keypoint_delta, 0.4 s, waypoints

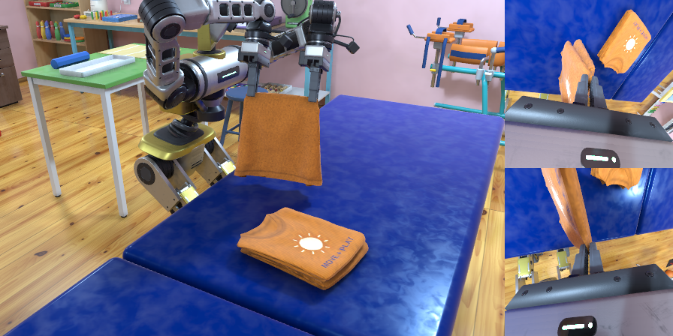R -5 343 1185, -11 93 -34, -30 -36 -89, 5. L 150 344 1134, -11 94 -33, -29 -35 -89, 6. Base. Camera 615, -1 43 90, 100 1 0

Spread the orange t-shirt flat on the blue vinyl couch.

R503505505493500503483496499 L496505486485498505488496494 B501500500
